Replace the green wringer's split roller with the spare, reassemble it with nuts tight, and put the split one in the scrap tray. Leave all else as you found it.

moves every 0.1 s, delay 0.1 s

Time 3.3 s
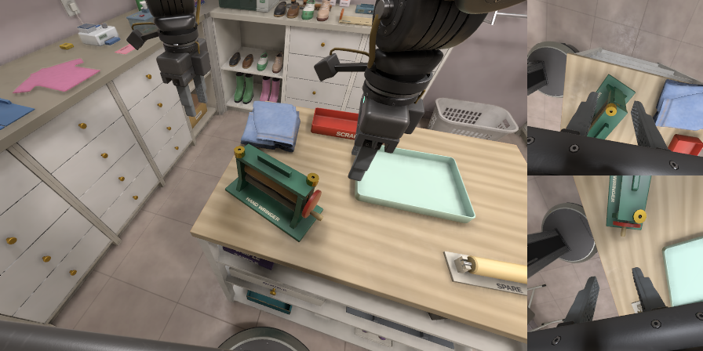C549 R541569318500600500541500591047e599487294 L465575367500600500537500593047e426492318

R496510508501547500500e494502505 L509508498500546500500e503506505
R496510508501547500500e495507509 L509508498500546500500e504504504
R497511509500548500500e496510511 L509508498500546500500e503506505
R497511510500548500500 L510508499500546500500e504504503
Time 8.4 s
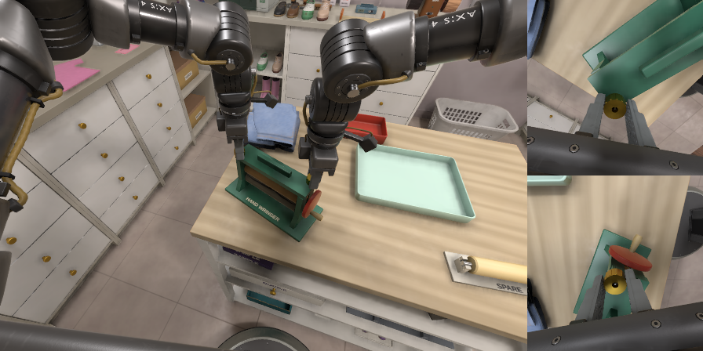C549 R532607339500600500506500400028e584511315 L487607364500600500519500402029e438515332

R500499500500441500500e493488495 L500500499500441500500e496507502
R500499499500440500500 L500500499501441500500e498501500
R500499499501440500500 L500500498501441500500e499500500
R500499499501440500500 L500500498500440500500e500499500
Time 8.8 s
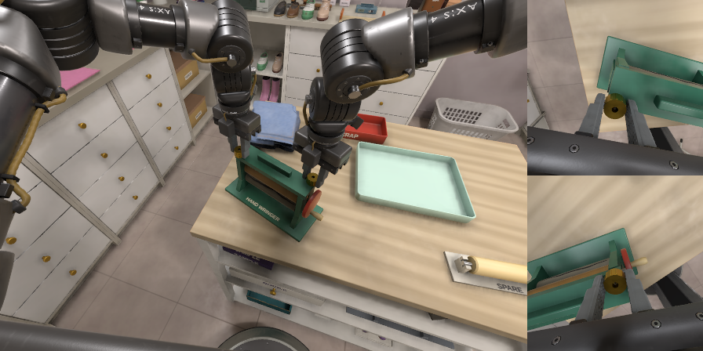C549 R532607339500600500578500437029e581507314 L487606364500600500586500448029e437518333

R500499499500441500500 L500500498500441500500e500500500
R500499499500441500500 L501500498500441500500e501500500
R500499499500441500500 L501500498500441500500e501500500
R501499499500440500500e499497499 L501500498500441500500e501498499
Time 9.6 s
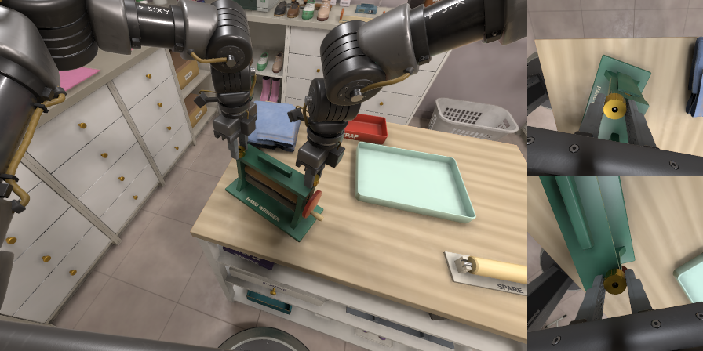C549 R532607339500600500555500584029e578502311 L487607363500600500543500590029e437518333

R501499500500441500500e502501501 L502500499500441500500e500500500
R501499500500440500500 L502500499500440500500e501499500
R501499500500440500500e501501500 L502500499500440500500e500501500
R501499500500441500500 L502500500500441500500e501499499
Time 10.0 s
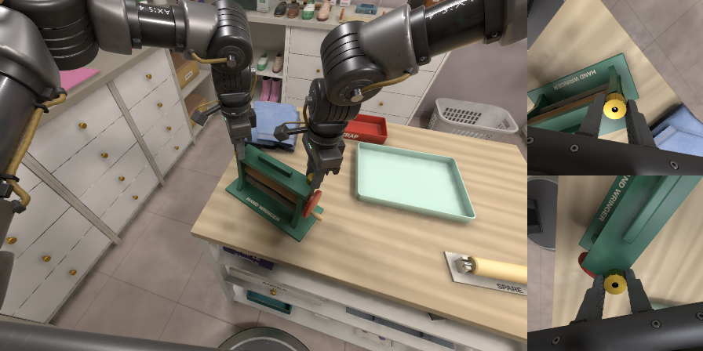C549 R532607339500600500465500594029e577502311 L487607363500600500453500588029e437519333

R501499500500445500500e499498499 L502500500500445500500
R501499500500464500500 L501500500500465500500
L501500500500485500500
hold
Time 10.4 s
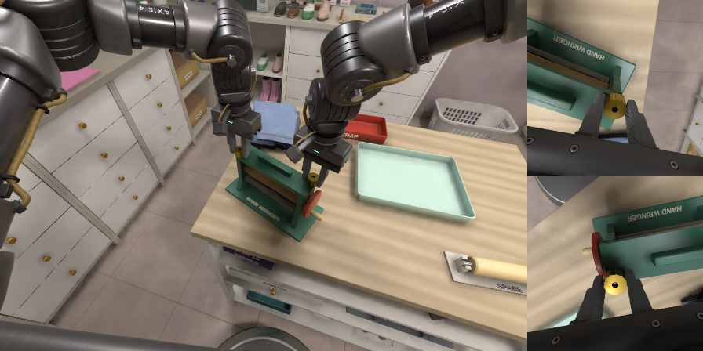C549 R533607339500600500417500556029e577501311 L487607363500600500411500545029e437519333

hold
R501499500500523500510 L501500500500524500510
R501499500500546500507 L501500500500547500507
R501499500500559500500 L501500500500559500500e505487495
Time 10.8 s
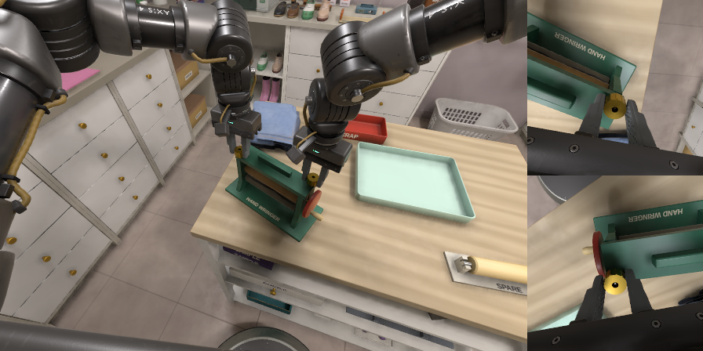C549 R533607339500600500422500562029e578502311 L487607363500600500414500551029e437519333

R501500500500560500500 L501500500500559500500
R500500499500560500500 L500499500500560500500
R499500500500559500500e505509504 L499499500500559500500e505487495
R499500500500559500500 L499500500500559500500
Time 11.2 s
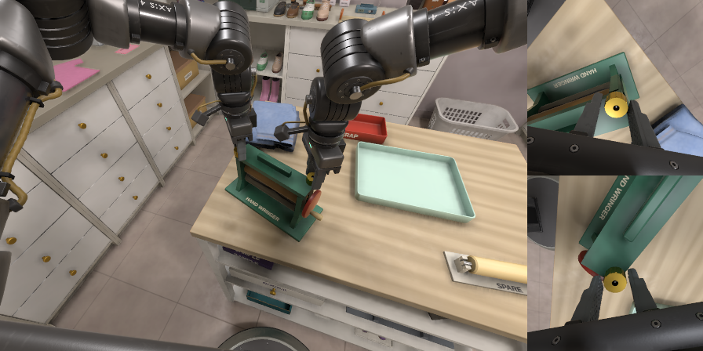C549 R532606339500600500493500600036e581506313 L487606363500600500480500598036e438514331

R500500500500560500500 L500500500500560500500
R500500499500560500500 L500500499500560500500e502494497
R501500500500559500500 L500499500500559500500e500499499
R500501500500559500500 L500500500500559500500
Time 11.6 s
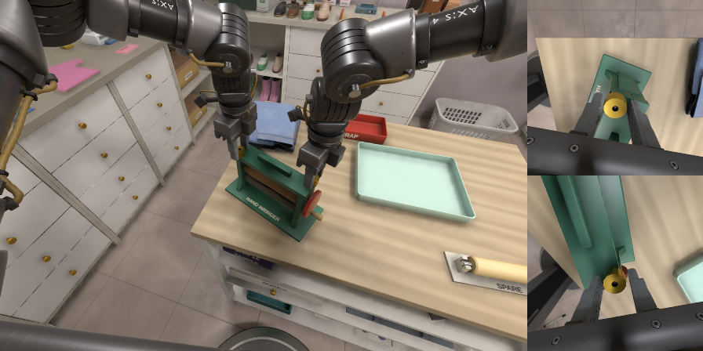C549 R532606339500600500570500572036e583510315 L487607363500600500560500580036e441510329

R500500500500559500500e503508503 L500500500500559500500e499501501
R500500499500559500500 L500500500500559500500
R500500499500559500500 L500500500500559500500e498502501
R500500500500559500500 L500500500500559500500
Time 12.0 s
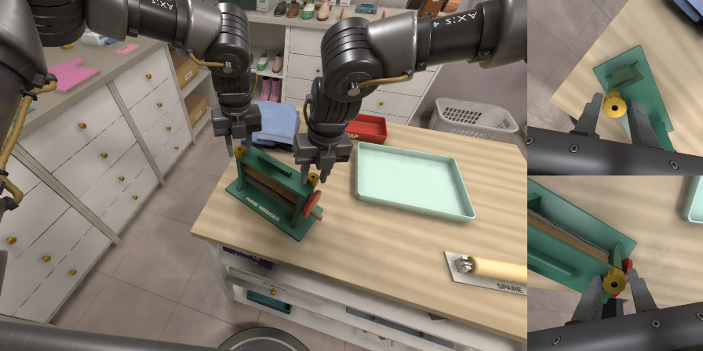C549 R533607339500600500600500497036e585514316 L487607363500600500599500511036e441510329

R500500500500560500500e501506502 L500500500500560500500e499501500
R500500500500559500500e498498500 L500499500500559500500e499501501
R500500500500560500500 L500500500500560500500
R500499500500560500500e500501501 L500500500500560500500e499501500
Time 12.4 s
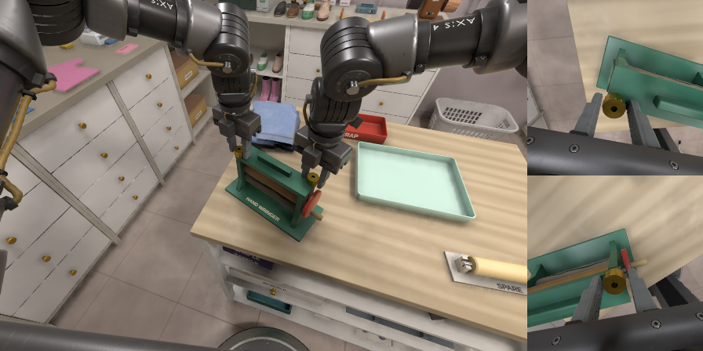C549 R532607339500600500565500424036e586516317 L487606363500600500575500434036e440510329

R500500499499559500500e498497499 L500500499500559500500
R500500500499559500500 L500499500499559500500e498502501
R500500500500560500500e500502501 L499499500500560500500
R500500500500559500500e500499499 L500500500500559500500e500501500
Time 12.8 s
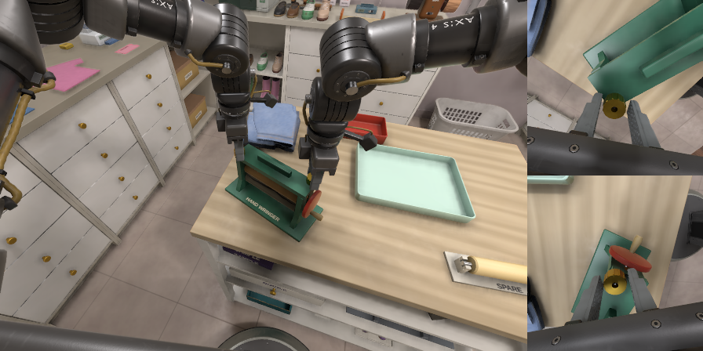C549 R533607339500600500487500401036e586516317 L487606363500600500501500400036e441510329

R500500499500552500491 L500500500500552500490
R500499499500513500500 L501500499500513500500
R500499500500470500500e497493498 L500499500500470500500
R500499500500446500500 L501500499500446500500
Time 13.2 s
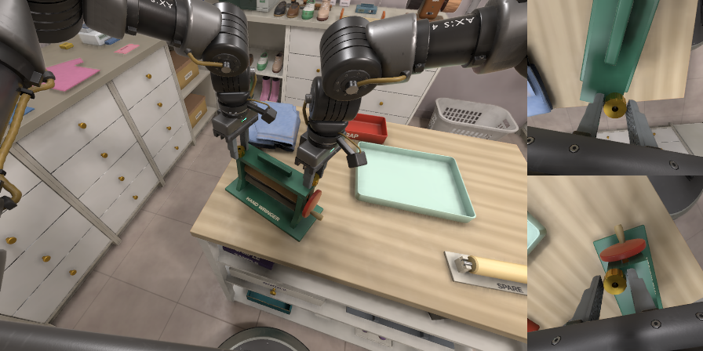C549 R533606339500600500434500425030e586516317 L487606364500600500444500417029e441509329

R500499500500441500495 L501500499500440500500
R500499500500440500500e495489496 L501500499500439500496
R500499500500441500500 L501500499500440500500
R500499500500440500500 L501500499500440499500
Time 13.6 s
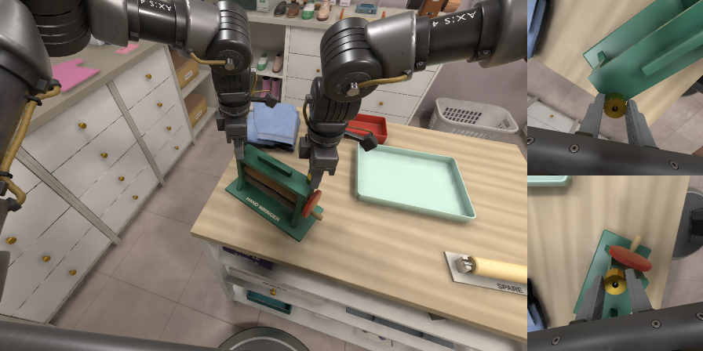C549 R533606339500600500506500400029e584512316 L487606363500600500519500402029e438514331

R500499500500440500500e494488496 L501500499500441499500
R500499499500440500500 L501500499500440500500e498505502
R500499499500441500500 L501500499500440500500e500500500
R500499499500441500500 L501500499500441500500e500498499
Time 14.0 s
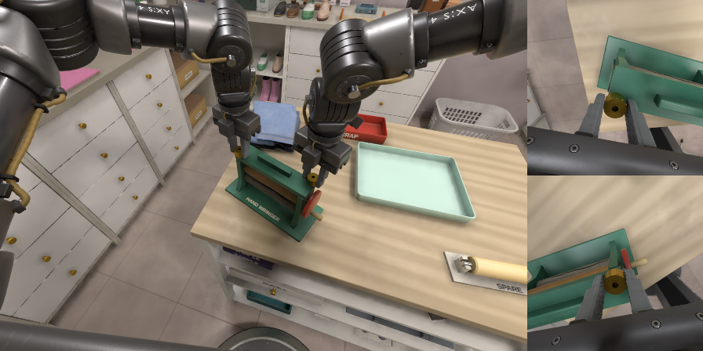C549 R533607339500600500584500446029e581507314 L487606363500600500590500457029e437518333

R500499499500440500500 L501500499500440500500
R500499499500441500500 L501500499500441500500e500500500
R500499499500441500500 L501500499500441500500
R501499499500440500500 L501500499500441500500e501497499
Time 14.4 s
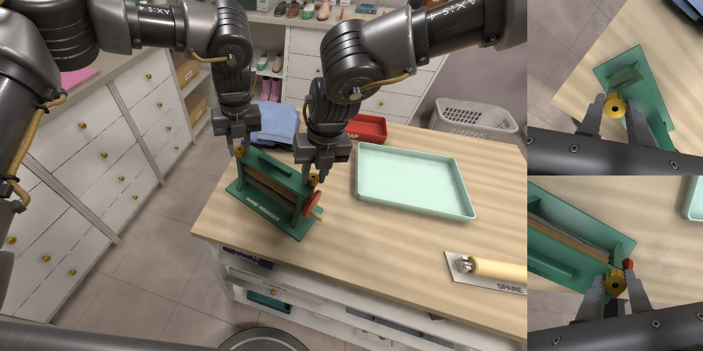C549 R533607339500600500597500526029e579503312 L487606363500600500592500539029e437519333

R501499499500441500500e498497498 L501500499500441500500
R501499499500441500500 L501500499500441500500e501497499
R501499499500441500500e500500500 L501500499500441500500
R501499499500441500500 L501500499500441500500e501498499
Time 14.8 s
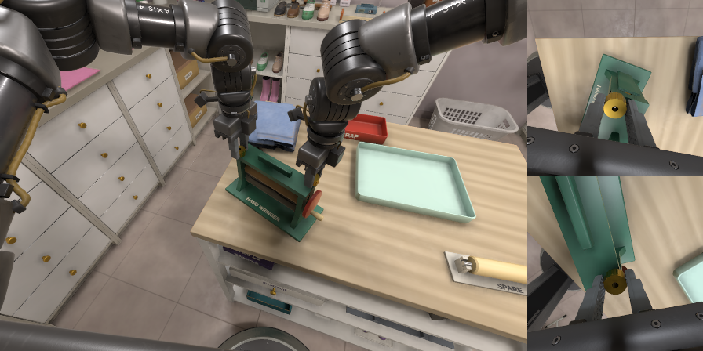C549 R532606339500600500555500584029e578502311 L487606363500600500543500590029e437518333

R501499499500441500500e500500499 L501500499500440500500
R501499500500440500500e502502501 L501500499500440500500e501498499
R501499500500441500500 L501500499500440500500
R501499500500441500500e501501501 L501500499500441500500e501498500
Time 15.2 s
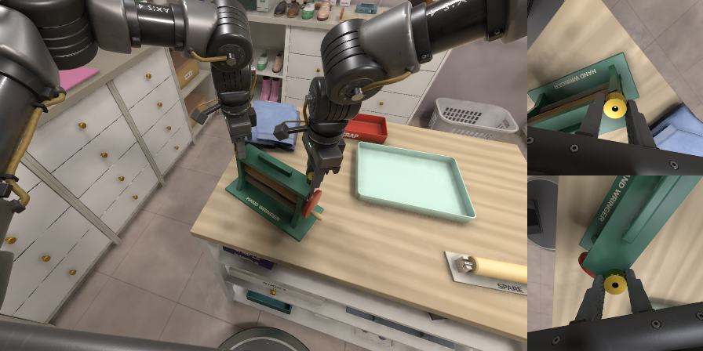C549 R532606339500600500474500597029e578501311 L487606363500600500462500592029e437518333

R501499500500444500500 L501500499500444500500
R501499500500463500500 L501500499500463500500
R501499500500485500500
hold
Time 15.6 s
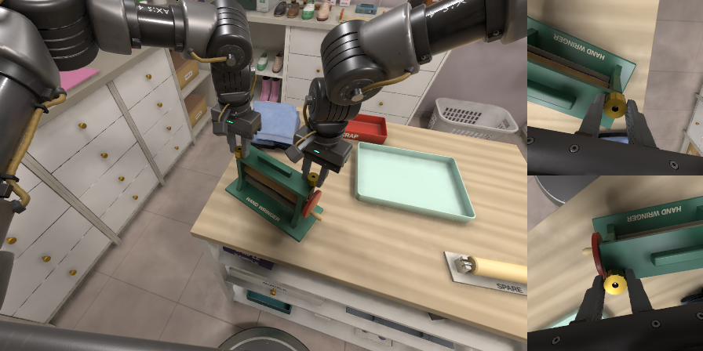C549 R532606339500600500417500556029e577501311 L487606363500600500411500545029e436519333

L501500499500500500500
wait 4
L500500500
hold
R501499500500509500510 L500500500500509500510
R501499500500530500507 L501500499500530500507
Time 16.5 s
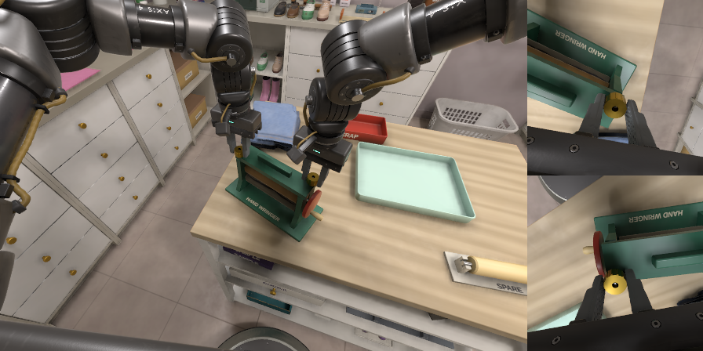C549 R532606339500600500416500555029e577501311 L487606363500600500409500543029e436519333

R501499500500549500500 L501500499500549500500
R501500500500558500500 L501499500500559500500e505486495
R500501500500560500500 L500499500500560500500
R499500500500559500500 L499499500500559500500
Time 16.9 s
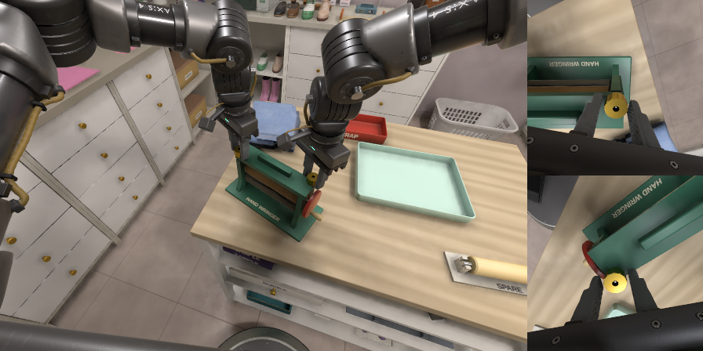C549 R533606339500600500459500591036e580504313 L487606363500600500448500585036e437516332

R499500500500560500500e505508503 L499500500500559500500
R499500500500559500500 L500500500500559500500e507487494
R500500499500559500500 L500500499500559500500
R500500499500559500500 L500499499500560500500e503494497
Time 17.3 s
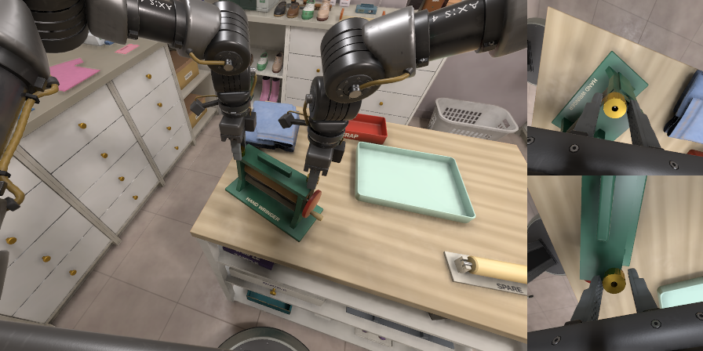C549 R533606340500600500540500592036e582508314 L487606363500600500527500596036e440511330

R500500499500560500500 L500500500500560500500e498502501
R500500500500559500500 L500500501500559500500
R500500501500559500500 L500500501500559500500e499500500
R500500500500559500500 L500500500500559500500
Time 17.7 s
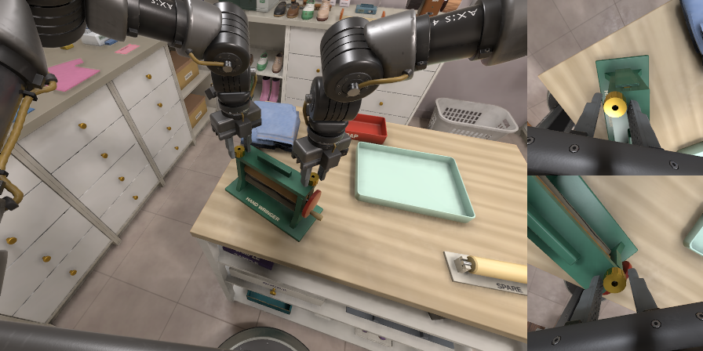C549 R533606339500600500597500522036e585513316 L487606363500600500594500535036e441510329

R500500499500560500500 L500500499500560500500e498501500
R500500500500560500500 L500499499500560500500e498501501
R500500500500560500500e499499500 L500500500500560500500
R500500500500559500500e498496499 L500500501500559499500e499501500
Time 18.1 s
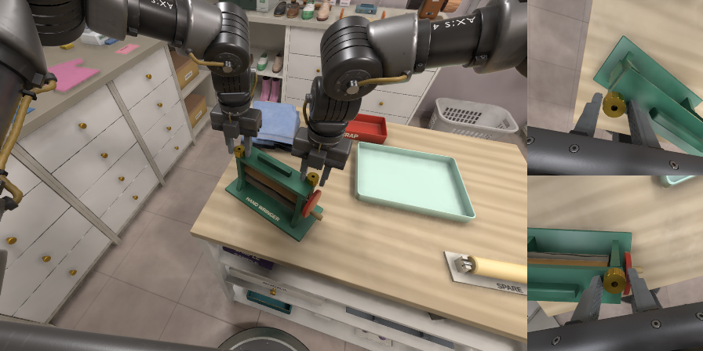C549 R532606339500600500587500451036e586517317 L487606363500600500593500463036e440510330

R500500499500558500500 L500500500500559500500
R500499499500560500500e499499500 L500499499500560500500e498501501
R500499500500560500500e498498500 L500499500500559500500
R500500500500560500500 L500500500500559500500e498502501
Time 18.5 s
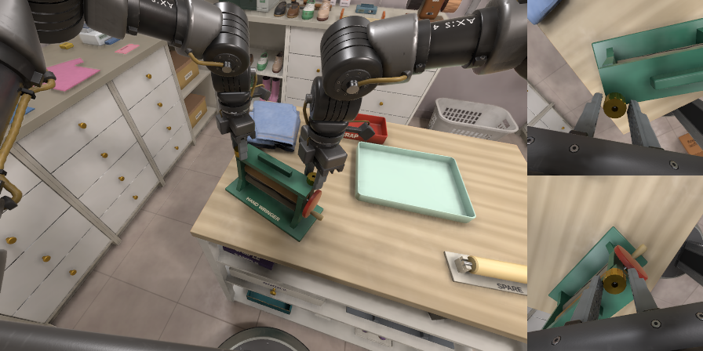C549 R533606339500600500523500403036e586516317 L487606363500600500535500406036e441509329

R500501500499559500500e500500500 L499500500500560500500e499503501
R500500500500559500500e499497499 L500500500500560500500
R500499500500543500491 L500500500500542500491e501498499
R500500499500500500500 L500499499500499500500
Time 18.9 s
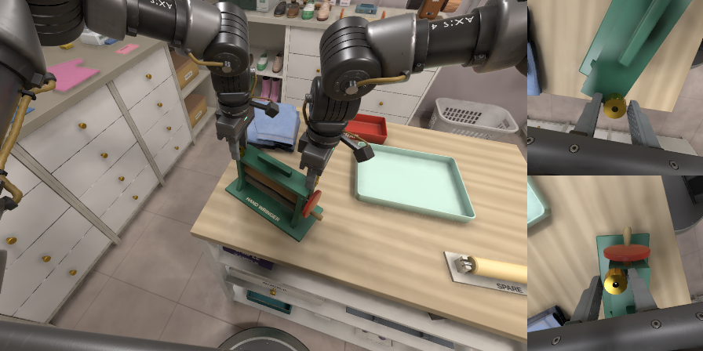C549 R533606339500600500444500417036e586515317 L487606363500600500455500411036e441509329

R500500500500461500500 L501499499500461500500
R500500500500443500500e496489496 L499500500500443500500
R500500500500440500500 L499500500500440500497
R500500500500441500500 L499500500500441500500
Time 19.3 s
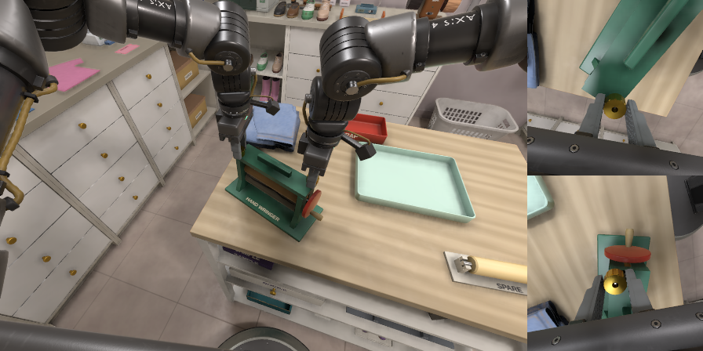C549 R532606339500600500471500404030e585514316 L487606363500600500484500401029e439512330

R500500500500441500496 L499500499500441500500
R500500500500441500500e494488496 L500500499500441500500
R500500499500441500500 L500500499500441500500e498505502
R500500499500441500500 L500500499500441500500e499502501
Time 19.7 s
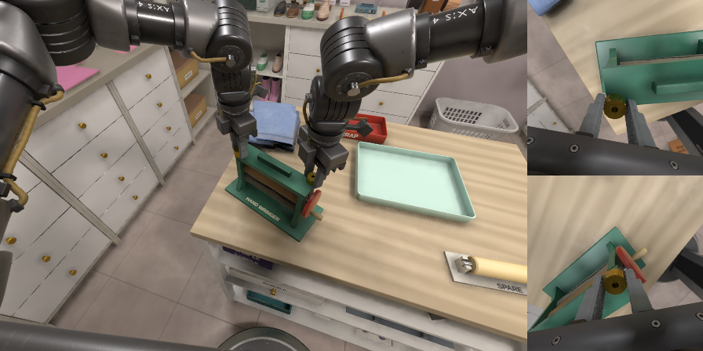C549 R532606339500600500551500414029e583510315 L487606364500600500563500422029e437517332

R500500499500440500500 L500500498500440500500e500500500
R500500499500440500500 L500500498500441500500e499500500
R500500499500440500500 L500500498500441500500e500499499
R500500499500441500500 L501500498500441500500e500500500
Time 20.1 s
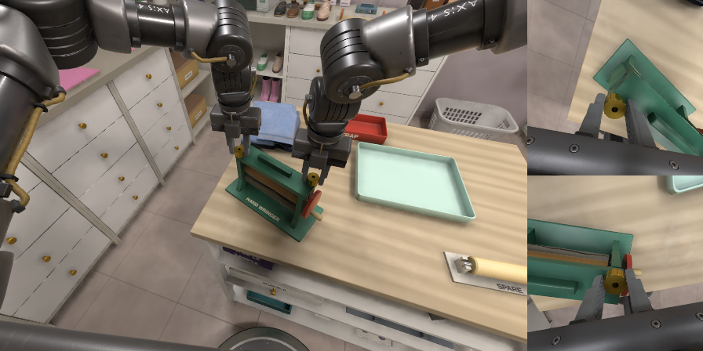C549 R532606339500600500598500481029e580505313 L487606364500600501600500494029e437518333

R500500499500441500500 L501500498500441500500e500500500
R501500499500441500500 L501500498500441499500e500500500
R501500499500441500500e500498498 L501500498500441499500e500499499
R501500499500441500500 L502500498500441499500e500500500
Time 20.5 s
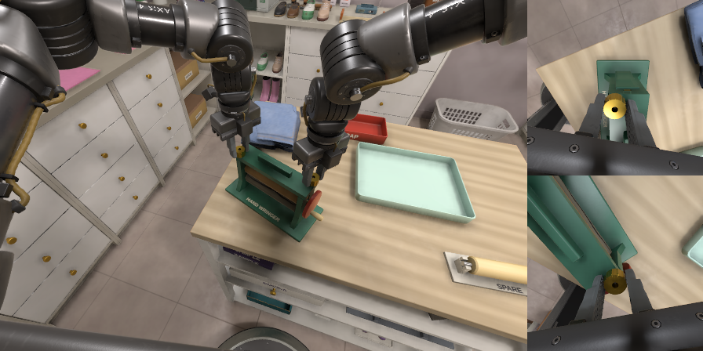C549 R532606339500600500580500560029e577501311 L487606364500600500571500570029e437518333

R501500499500441500500e502501501 L502500499500441500500e501500500
R501500499500440500500e502501501 L502500499500441500500e500501501
R501500499500441500500 L502500499500441500500e501500500
R501500500500441500500e501501501 L502500499500441499500e500500500
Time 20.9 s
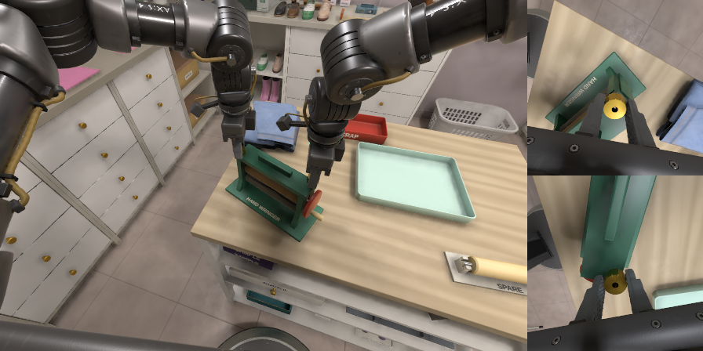C549 R533606339500600500510500600029e578501311 L487606363500600500496500600029e437518333

R501500500500441500500 L502500500500441500500e499499499
R501500500500441500500e503503501 L502500500500441500500e500501500
R501500500500449500500 L502500500500450500500
R501500500500470500500 L502500500500470500500
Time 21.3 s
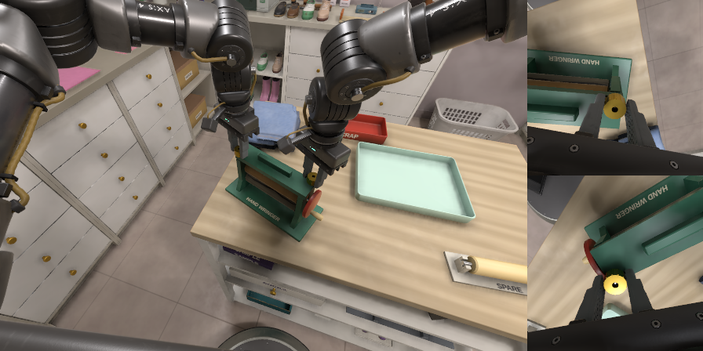C549 R532606339500600500434500575029e577501311 L487606363500600500424500565029e437518333

hold
R501500500500499500500
hold
R501500500500502500510 L501500501501502500507
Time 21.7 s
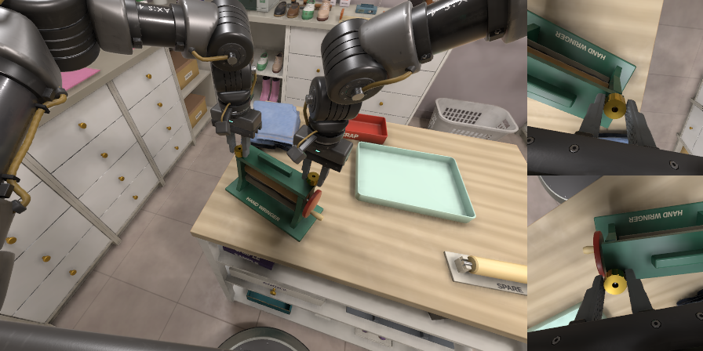C549 R532606339500600500416500555029e578501311 L487606363500600499409500542029e437519333

R501500500500519500507 L501500501501519500500
R501500501500541500500 L501500501500542500500e503491497
R500500501500554500500 L501500500500556500500
R500500500500558500500 L500500500500559500500e505486495
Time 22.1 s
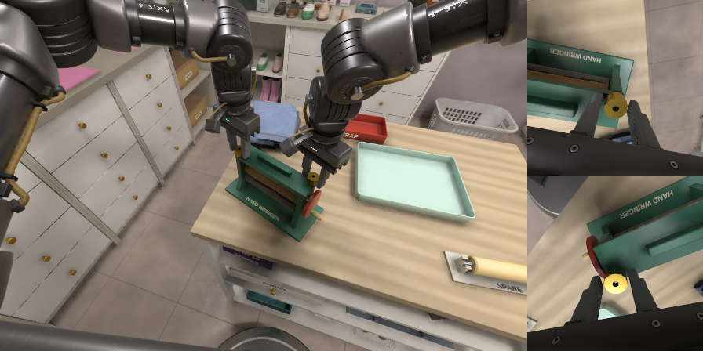C549 R533606340500600500441500581036e579502312 L487606363500600500431500572036e437518333

R499500499500560500500 L500500500500560500500
R499499499500560500500 L500499500500560500500
R500500500500559500500 L500500499500559500500e506487494
R501500500500559500500 L500500500500559500500
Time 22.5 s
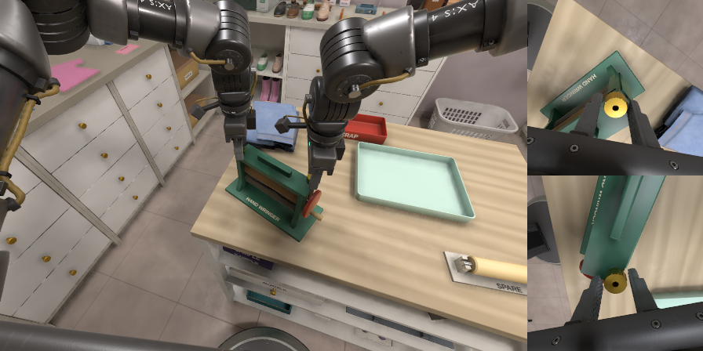C549 R532606339500600500520500598036e582507314 L487606363500600500507500600036e439513331

R501500500500560500500 L500500500500559500500e503494497
R500500500500559500500 L500500500500559500500e499501501
R499500500500559500500 L499500500500559500500
R499500500500559500500 L500500500500559500500e500500500
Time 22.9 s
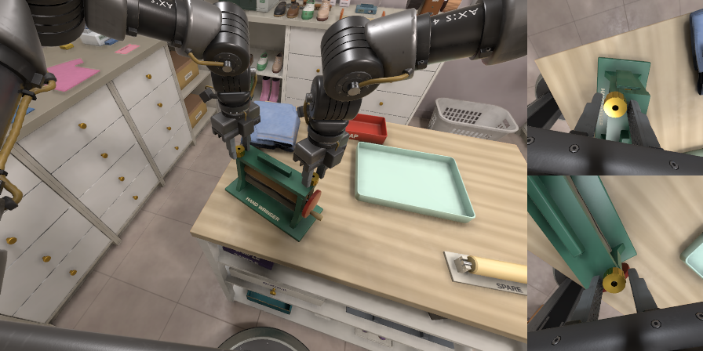C549 R532606339500600500591500542036e585513316 L487606363500600500585500553036e440510329

R500500499500559500500 L500500500500559500500
R501500500500558500500e502507502 L500499500500559500500e499502501
R500500500500559500500 L500499500500559500500e499501501
R500500500500559499500e498499500 L500500500500559500500e499502501
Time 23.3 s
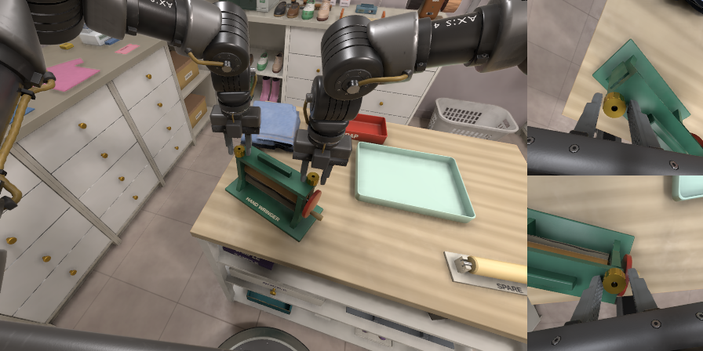C549 R533606339500600500596500471036e586515317 L487606363500600500599500483036e440509329

R500500500500560499500e498499500 L500500500500559500500
R500500500500559500500 L500500500500559500500e501499499
R500500499500559500500e500498499 L500499499500559500500e498502501
R500500500500559500500 L501500499500559500500
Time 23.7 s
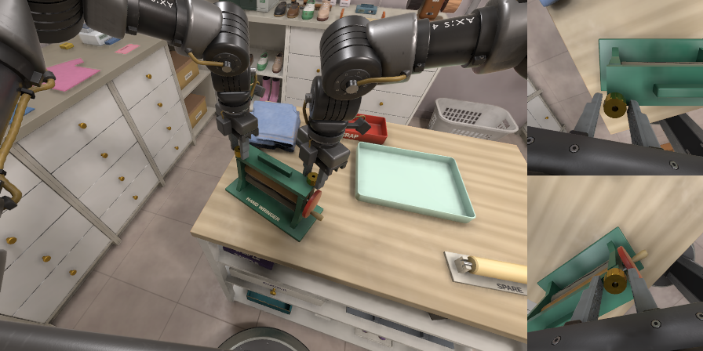C549 R533606339500600500542500409036e586516317 L487606363500600500554500416036e441509329

R499499500500559500500e500501500 L499500500500559500500e500501501
R500500500500560500500e500498499 L499500500500560500500e499502501
R500500500500559500500 L500500500500559500500e499502501
R500500500500557500491 L500499500500557500491
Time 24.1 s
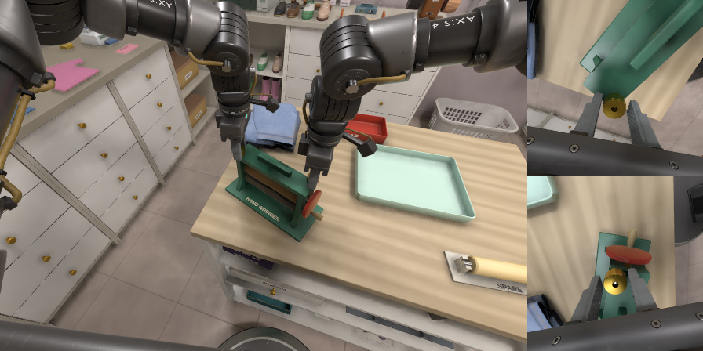C549 R533606339500600500461500408036e586516317 L487606363500600500474500403036e440510329

R500500499500522500500 L500500500500522500500
R500499499500478500500e499494498 L500500500500478500500
R501499500500449500500 L501500499500449500496
R501499500500441500500 L501500499500441500500
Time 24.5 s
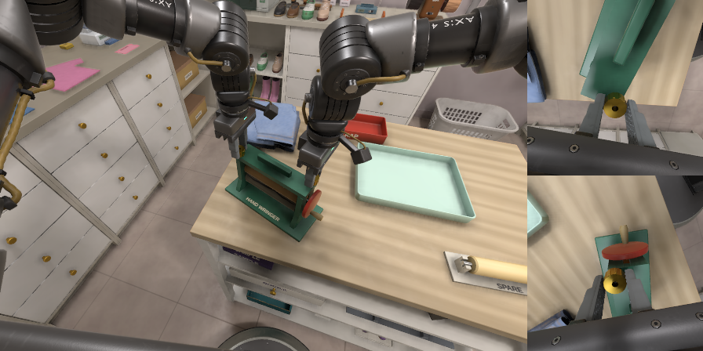C549 R532606339500600500451500413029e586516317 L487606363500600500463500407029e440510329

R501499500500440500500e495488496 L501500499500440500500
R501499500500439500500 L501499499500439500500
R501499500500441500500 L501499499500441499500
R501499500500441500500e494489496 L501499499500441499500
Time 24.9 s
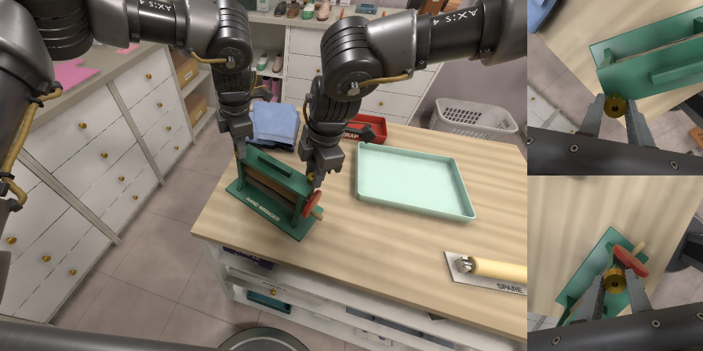C549 R533606339500600500532500405029e585512316 L487606363500600500545500411029e438515331

R501498500501440500500 L501499499500440500500e497505502
R501498500501441500500 L501499499500441500500e500501500
R501498500500441500500 L501499499500441500500e501498499
R501498500500440500500 L501499500500440500500e500500500
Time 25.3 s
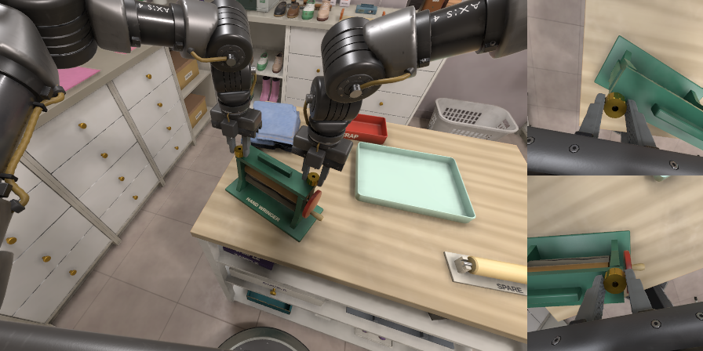C549 R532606339500600500592500460029e583507314 L487606363500600500596500473029e437518333

R501498500501440500500 L501498500500440500500e501499500
R500498500501441500500 L501498500500441500500e499500500
R500498500500441500500 L501498499500441500500e500498499
R500498500500440500500 L501498499500440500500e500499500
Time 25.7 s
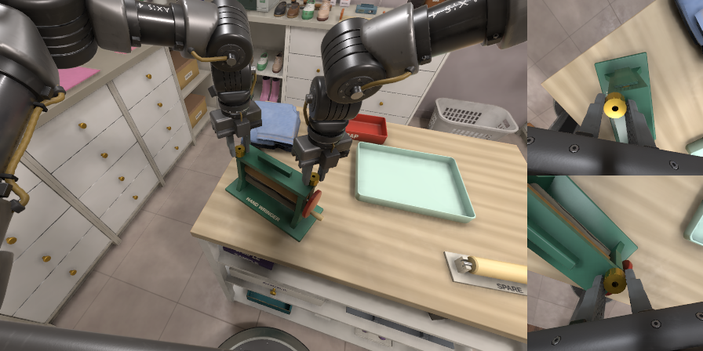C549 R532606339500600500591500542029e580504312 L487606363500600500584500554029e437518333

R500497500501441500500e497495497 L501498499500441500500e501498499
R500497500501441500500 L501498500500441500500e500500500
R500497500500441501500e501499499 L501498499500442500500e501498499
R500497500500440500500e502500500 L501498499500440500500e500499500
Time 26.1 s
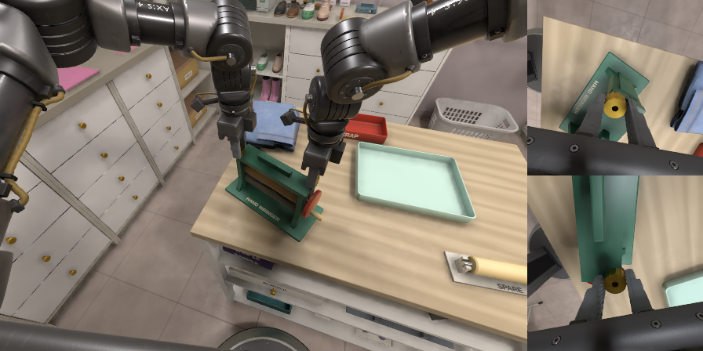C549 R532606339500600500531500595029e577501311 L487606363500600500518500598029e437518332

R500497500500440500500 L501497499500440500500e501498499
R500497500500441500500e501498499 L501497499500441500500e499500500
R500497500500441500500 L501497499501441500500e500498499
R500497500500442501500 L501497499501442500500e500499500
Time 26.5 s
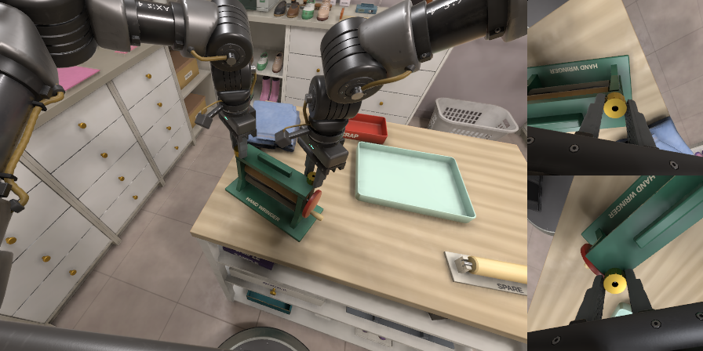C549 R533606339500600500450500587029e577501311 L487606363500600500439500579029e437517332

R500497500500459500500 L501497499500459500500
R500497500500482500500 L501497499500481500500
hold
hold
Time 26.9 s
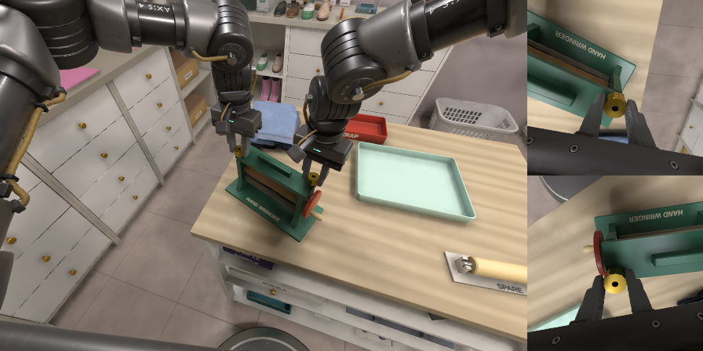C549 R533606339500600499416500554029e576499310 L487606363499600500409500542029e437518332

R500499499500500500500 L500499499500500500500
hold
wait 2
R500499499500504500507 L500499499500504500510
R500498499500524500500 L501498499500524500507
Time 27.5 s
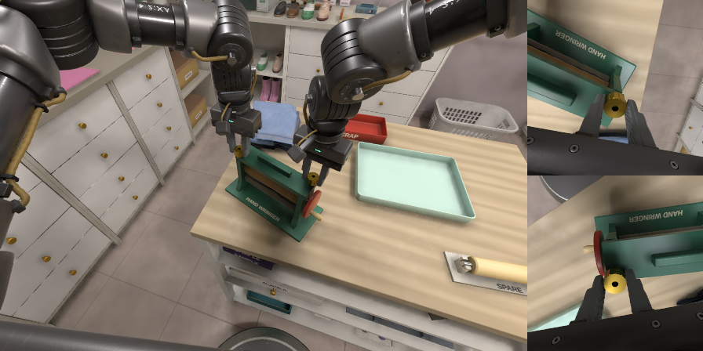C549 R532606339500600500416500554029e576499310 L487606363500600500409500542029e437518333

R500497500500545500500 L501498499500545500500
R500497500500557500500 L500498499500557500500e504487495
R500497500501559500500 L500499499500559500500
R500497500501559500500 L499499500500559499500
